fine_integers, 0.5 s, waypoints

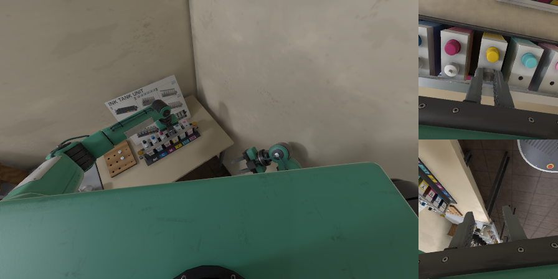R 316 -160 184, 4 67 -74, -82 -40 -41, 44. L 597 176 103, 0 0 -100, 47 -88 0, 16. Base. Head -6 61. Camera 120 -7 825, 49 -5 -87, -11 -99 0
31559,-15987,18389,-21559,11478,3907,4378,59748,17555,10329,-30432,-7641,-1,1647,0,0,0,-1056,10575

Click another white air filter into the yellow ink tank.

31540,-15997,18372,-21568,11483,3903,4378,59754,17542,10483,-30437,-7639,-6,3147,-4,4,-1,-1043,10575
